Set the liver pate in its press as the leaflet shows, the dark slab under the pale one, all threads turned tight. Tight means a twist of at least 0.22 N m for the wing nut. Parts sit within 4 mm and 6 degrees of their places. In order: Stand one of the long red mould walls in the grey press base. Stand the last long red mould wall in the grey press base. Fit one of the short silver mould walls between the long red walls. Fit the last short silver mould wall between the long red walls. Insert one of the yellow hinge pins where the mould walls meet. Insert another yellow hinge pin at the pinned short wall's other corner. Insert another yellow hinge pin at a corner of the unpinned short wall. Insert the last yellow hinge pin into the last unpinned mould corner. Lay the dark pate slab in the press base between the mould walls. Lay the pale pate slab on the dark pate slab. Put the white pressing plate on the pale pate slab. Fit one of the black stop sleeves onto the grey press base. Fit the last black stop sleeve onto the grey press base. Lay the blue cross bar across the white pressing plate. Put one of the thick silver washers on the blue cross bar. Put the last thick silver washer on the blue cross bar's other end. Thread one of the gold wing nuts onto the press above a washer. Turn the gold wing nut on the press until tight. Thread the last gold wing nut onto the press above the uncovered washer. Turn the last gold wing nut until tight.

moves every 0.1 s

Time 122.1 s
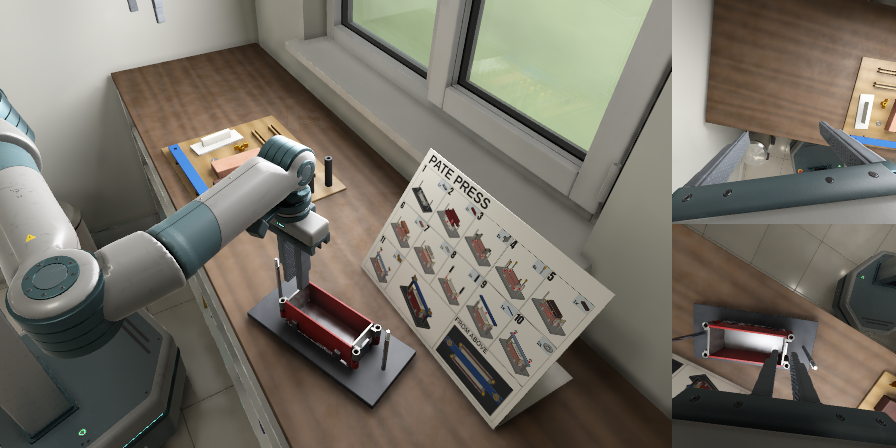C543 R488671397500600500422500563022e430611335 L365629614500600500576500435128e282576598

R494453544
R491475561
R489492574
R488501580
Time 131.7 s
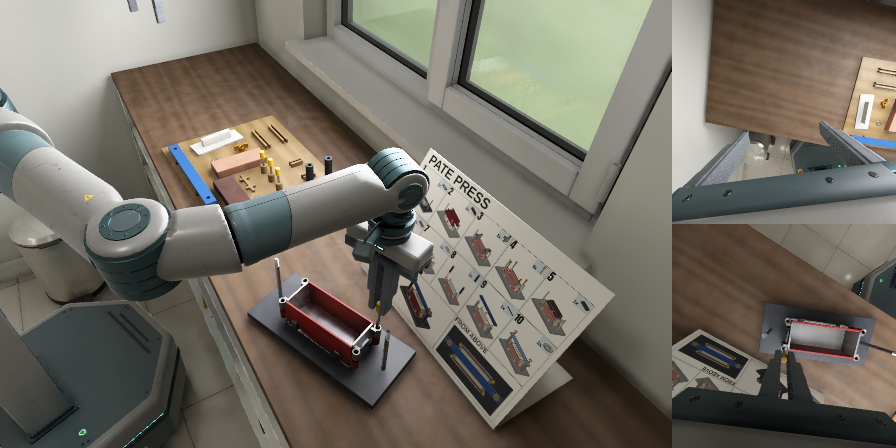C543 R525668377498600498422500563011e446605351 L365629614500600500576500435128e282576598

R499507500
R499507500
R499506500
R498506500
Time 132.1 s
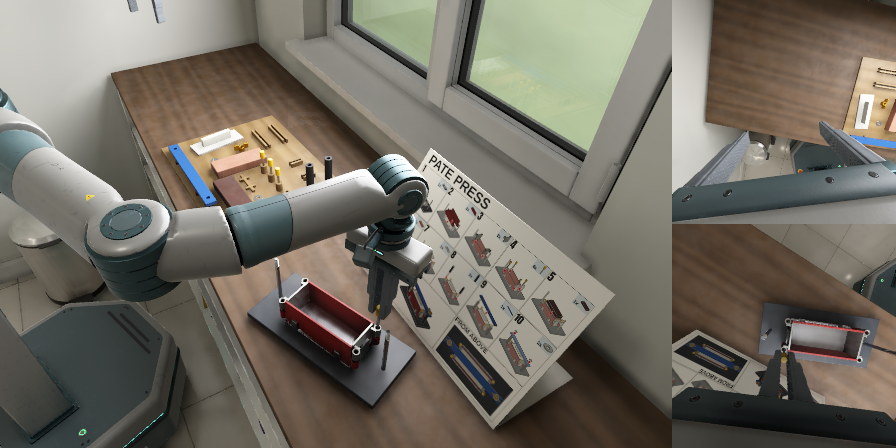C543 R526670377498600498422500563011e446605351 L365629614500600500576500435128e282576598

R498506500
R498506500
R498506500
R498506500
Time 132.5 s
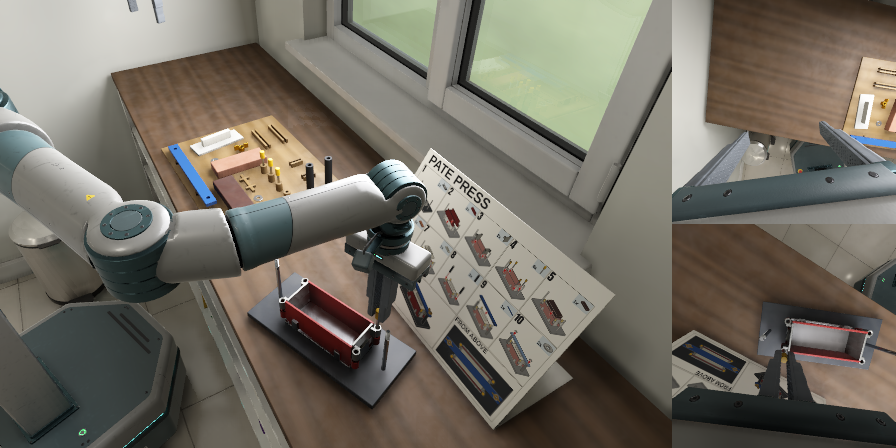C543 R525672377498600498422500563011e446606351 L365629614500600500576500435128e282576598

R499507500
R499507500
R499506500
R498506500
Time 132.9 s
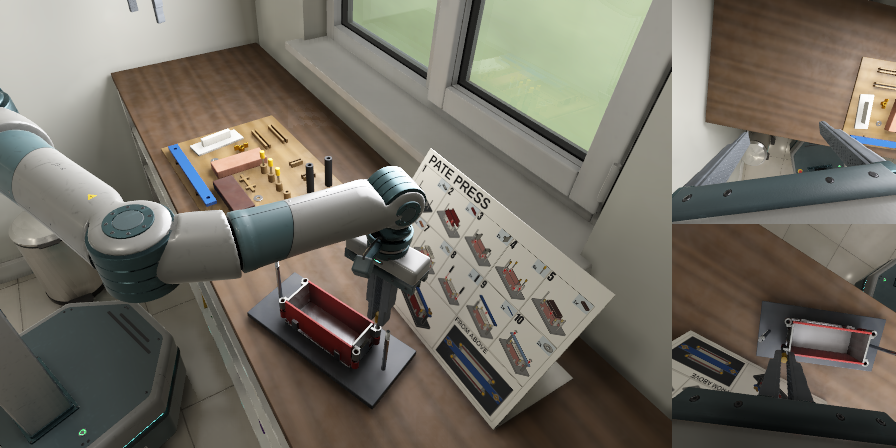C543 R525675377498600498422500563011e446606351 L365629614500600500576500435128e282576598

R498506500
R498506500
R499506500
R499506500
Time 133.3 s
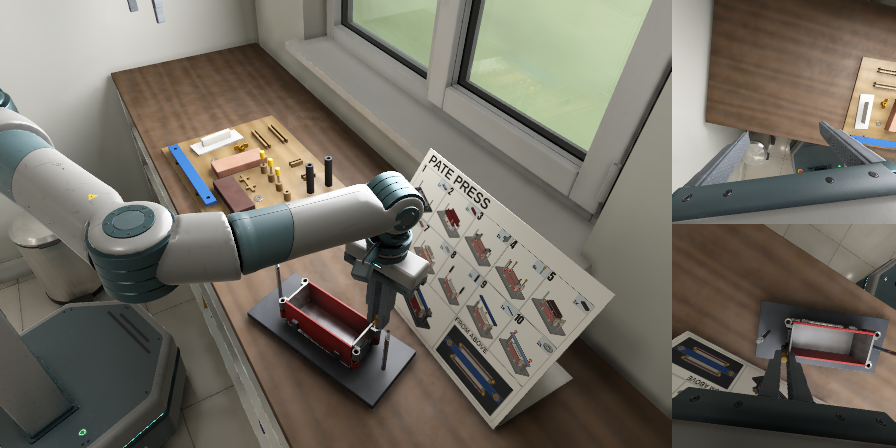C543 R525677377498600498422500563011e446606351 L365629614500600500576500435128e282576598

R499507500
R499507500
R498506500
R498505500
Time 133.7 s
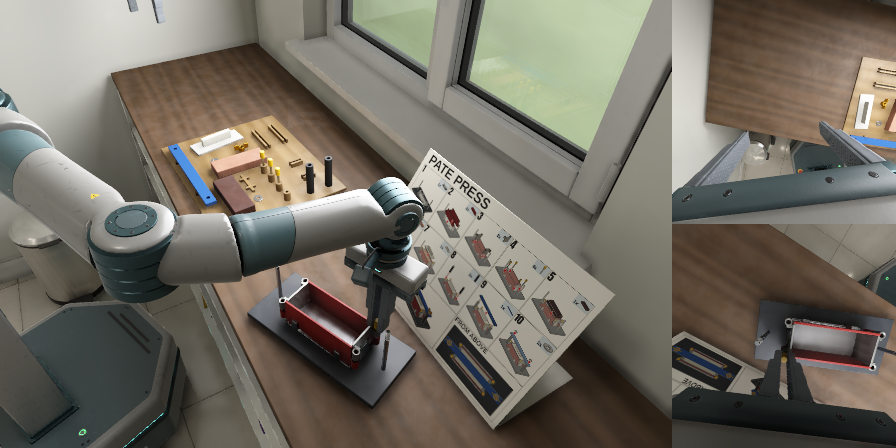C543 R525680377498600498422500563011e446606351 L365629614500600500576500435128e282576598

hold
R499498500
hold
hold
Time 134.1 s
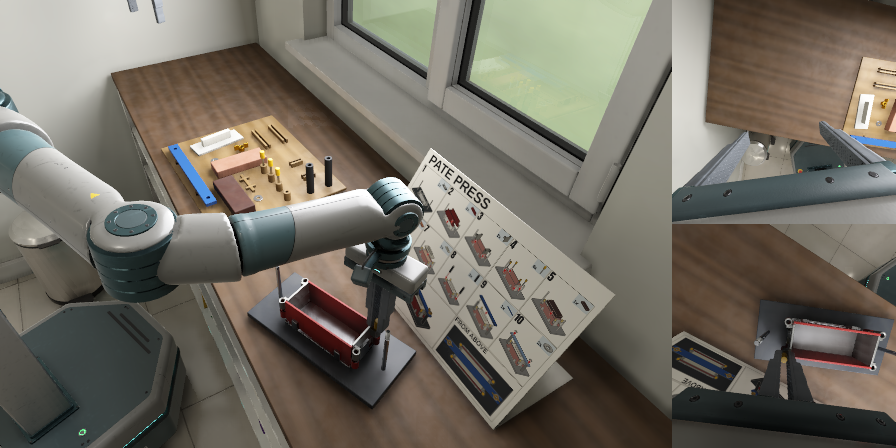C543 R525680377498600498422500563011e446606351 L365629614500600500576500435128e282576598

hold
hold
R498498500
R498498500500500500515
hold
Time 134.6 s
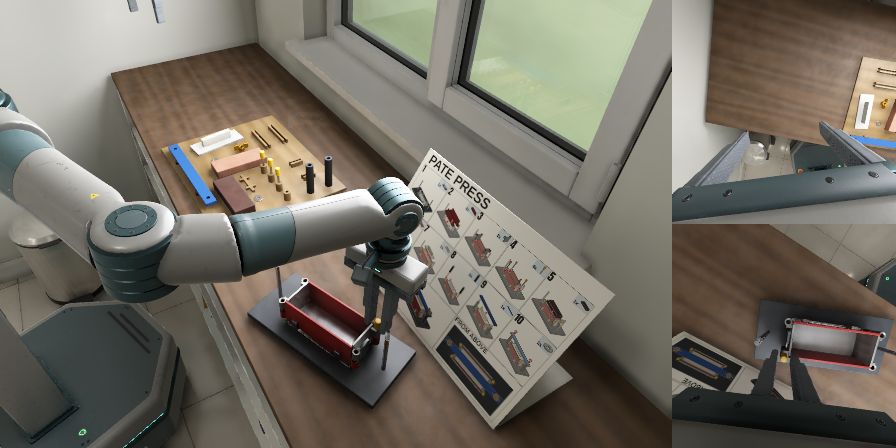C543 R525680377498600498422500563022e446606351 L365629614500600500576500435128e282576598

hold
hold
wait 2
R499491500
R498481501
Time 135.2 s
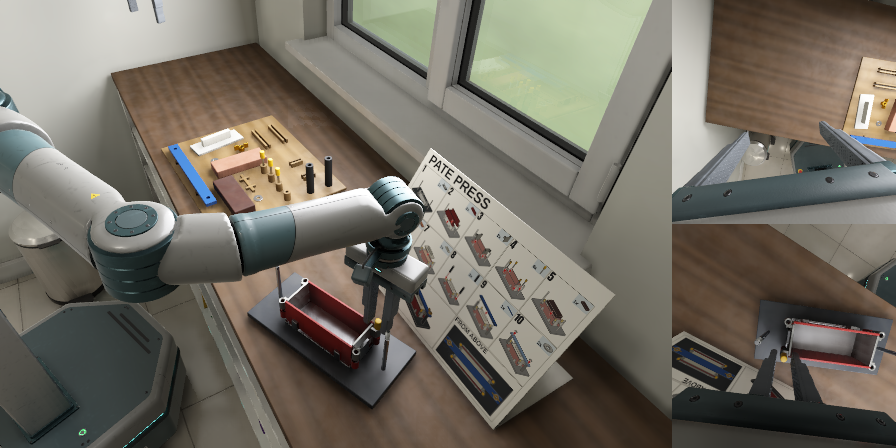C543 R525679377498600498422500563026e446606351 L365629614500600500576500435128e282576598

R494465509
R489454520500500499503
R481458540
R473470556
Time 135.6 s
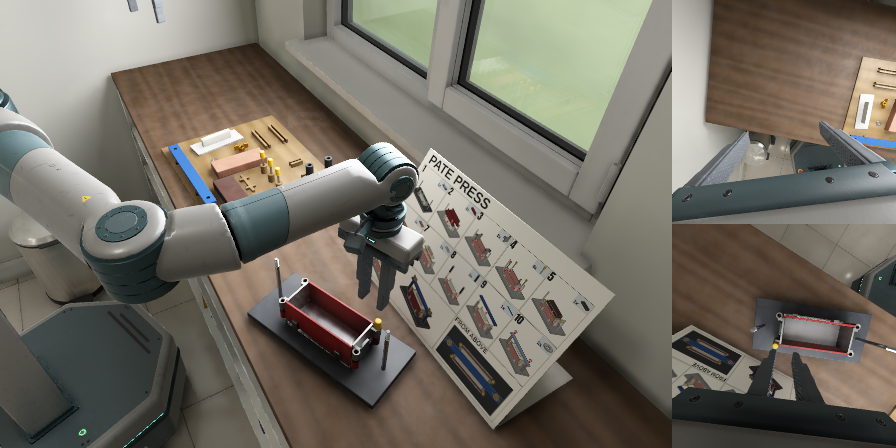C543 R522667384499600498422501563029e445605350 L365629614500600500576500435128e282576598

R468484569501500500500
R465493574
R464497577
R462499577
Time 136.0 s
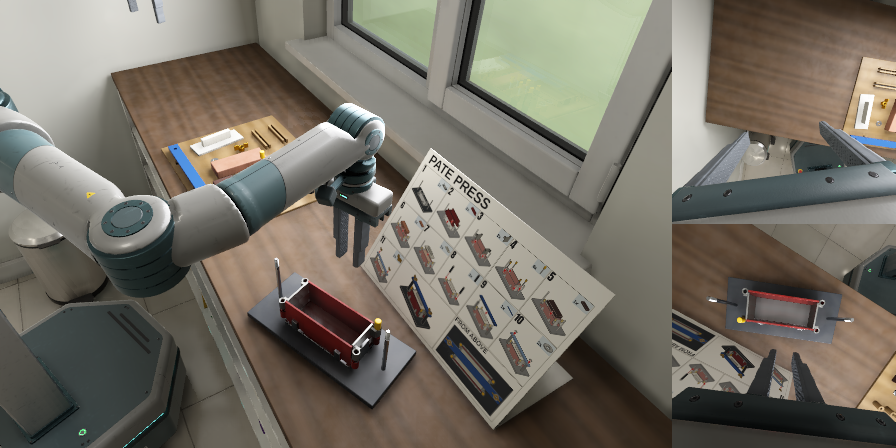C543 R512665406499600498422501563029e447605352 L365629614500600500576500435128e282576598

R462499577501500500500
R463499578
R463499577
R463499578e524497537 Le503501500
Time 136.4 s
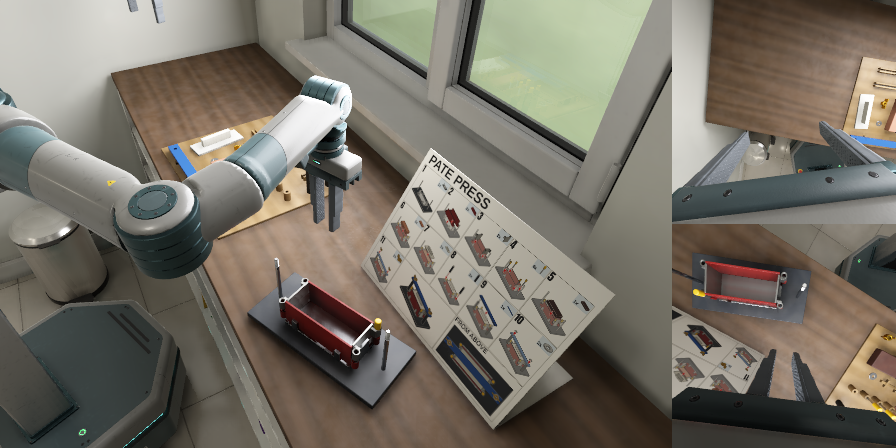C543 R500665430500600498422501563029e452605359 L365629614500600500576500435128e282576598

R463499577501500500500e525496541
R463498577e526496545
R463498577e526496551
R463498577501500500500e525496553
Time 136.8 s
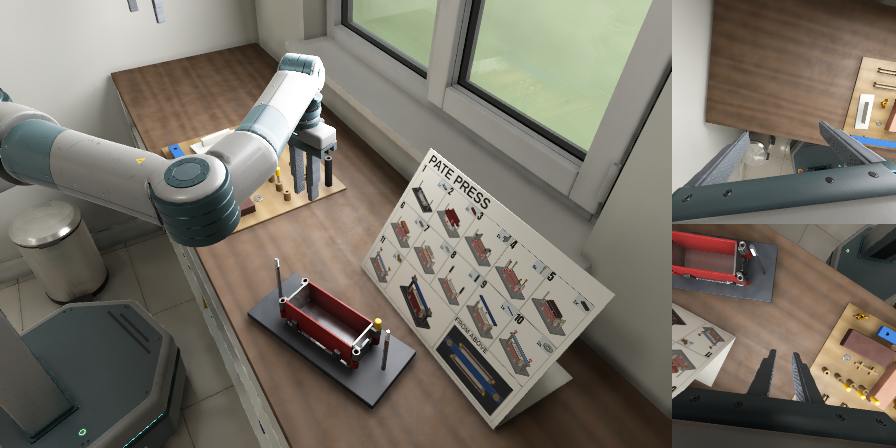C543 R490665450500600499422501563029e459604372 L365629614500600500576500435128e282576598

R463499577e524496557
R463499577e523496563
R464499576501500500500e520496564
R465500574
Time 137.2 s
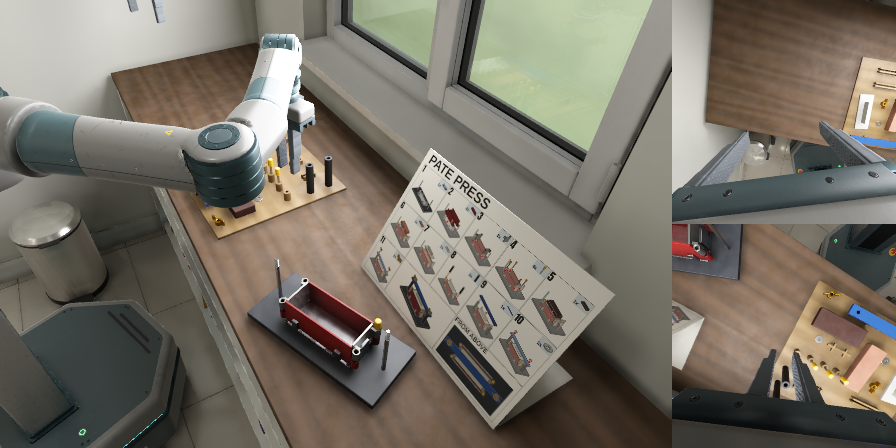C543 R478665477500600499422500563029e466602390 L365629614500600500576500435128e282576598

R468506566
R473513556501500499500
R481523538
R489528522
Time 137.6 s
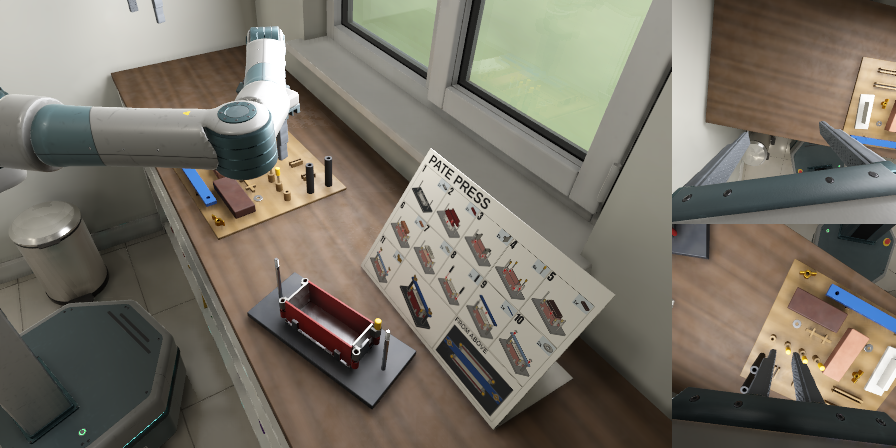C543 R470669493501600499422501563029e469603407 L365629614500600500576500435128e282576598

R495526509
R498520502
R498511500
hold
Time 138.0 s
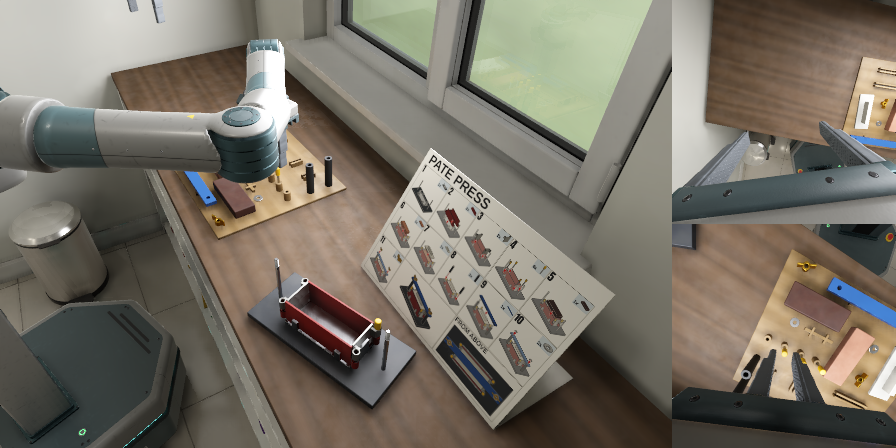C543 R469676495501600500422500563029e469606409 L365629614500600500576500435128e282576598

R499501500
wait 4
R500499499
hold
hold
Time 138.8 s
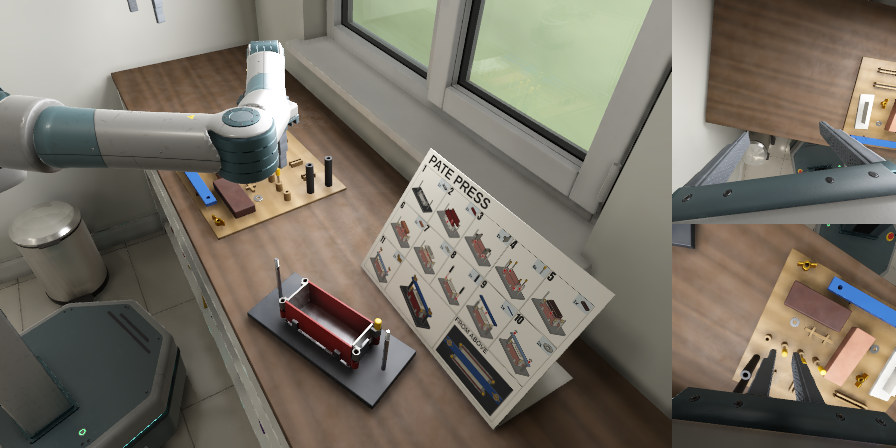C543 R469676495501600500422500563029e469606409 L365629614500600500576500435128e282576598

hold
hold
R499504500
R498510501
R498515501
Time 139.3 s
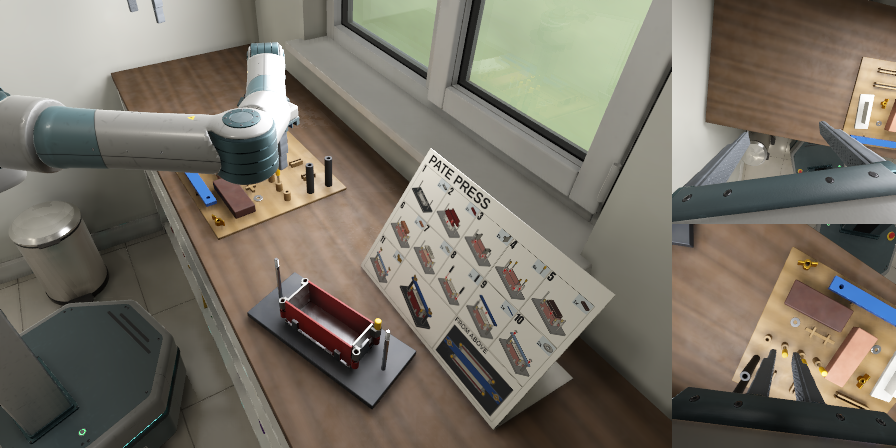C543 R469678495501600500422500563029e469607409 L365629614500600500576500435128e282576598

R498517501
R499515500
R499511500
hold
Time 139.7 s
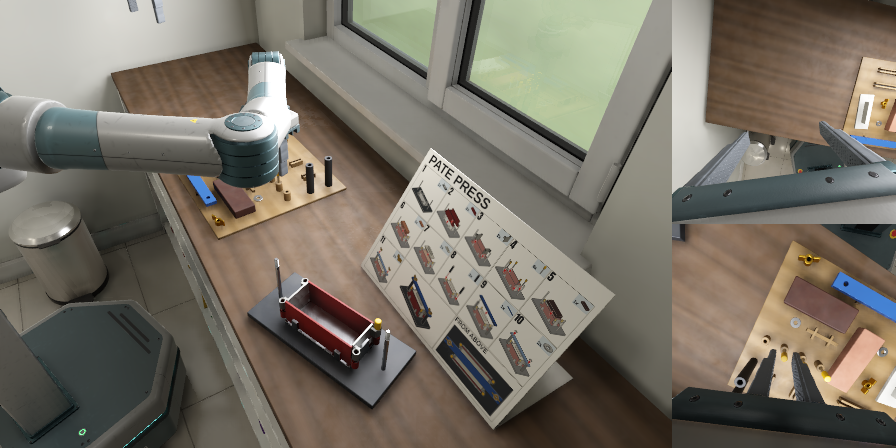C543 R469682495501600500422500563029e469609410 L365629614500600500576500435128e282576598

hold
hold
R499499499500500500471
hold
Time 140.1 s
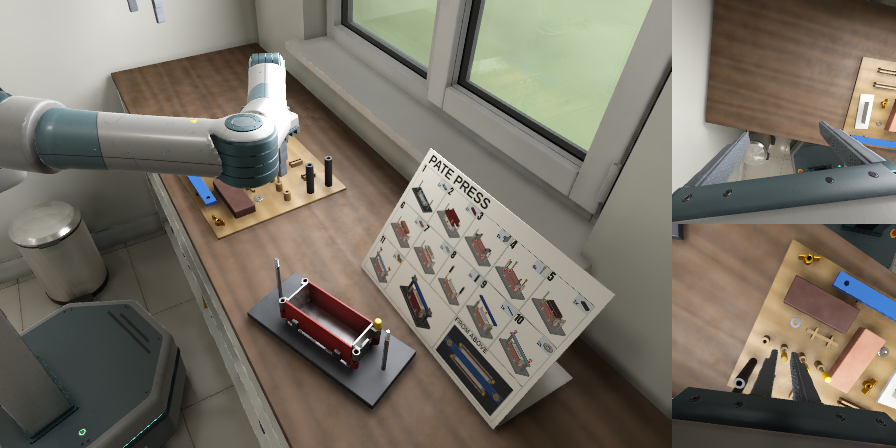C543 R469683495501600500422500563011e469609410 L365629614500600500576500435128e282576598

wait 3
R499499500
hold
hold
R499491500
R499480500
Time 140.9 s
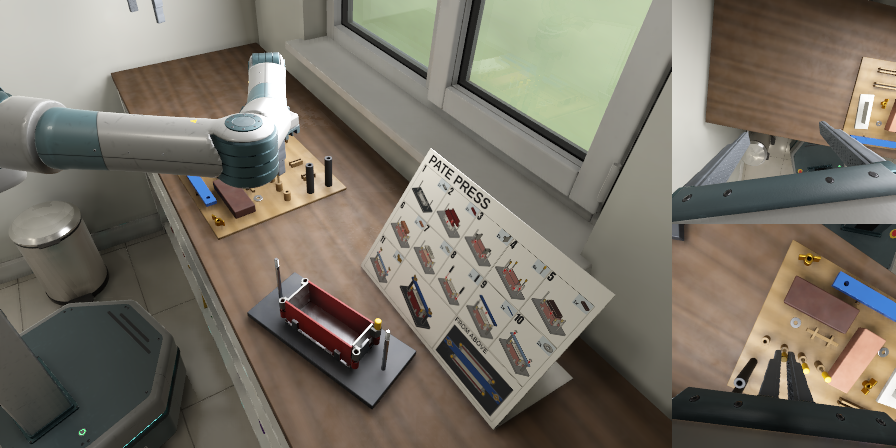C543 R469682495500600500422500563011e469609410 L365629614500600500576500435128e282576598

R499459499e501483501
R500443496e500476499 Le503501500
R505439481e498475486
R511446462e495481469
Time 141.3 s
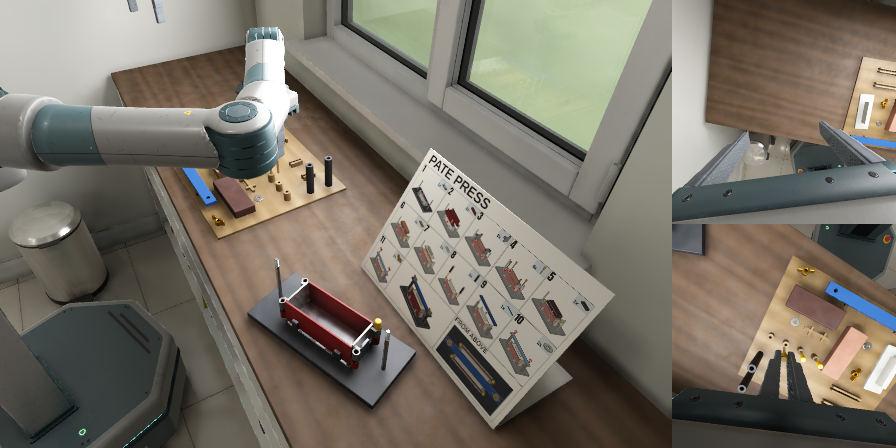C543 R470667493501600500422500563011e469603408 L365629614500600500576500435128e282576598

R518462442e491490451
R522477429e486496437
R525488421
R526492418
